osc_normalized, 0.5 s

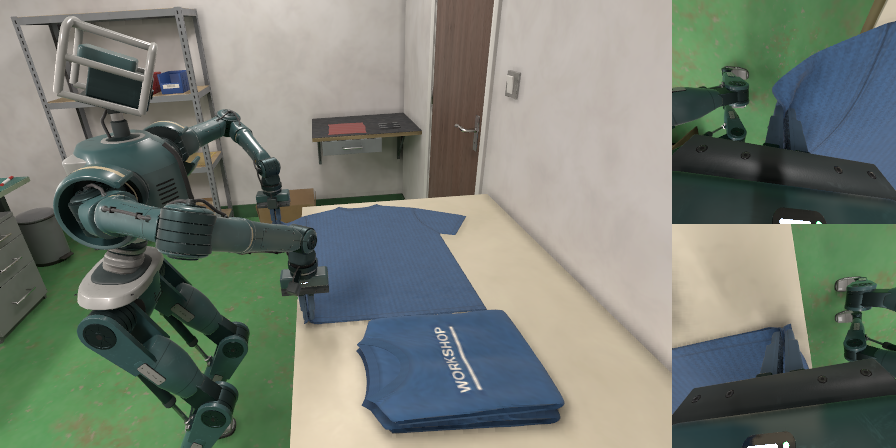R 457 -216 825, 1 -1 -100, -100 -1 -1, 5. L 339 286 837, 1 1 -100, 100 -1 1, 4. Base. Camera 523 -1032 1467, 2 90 -44, 100 -5 -6

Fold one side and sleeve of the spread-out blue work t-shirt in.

[-0.232, 0.000, 0.006, 0.000, 0.000, 0.000, 0.87, -0.228, -0.002, 0.018, 0.000, 0.000, 0.000, 0.88, 0.000, 0.000, 0.000]
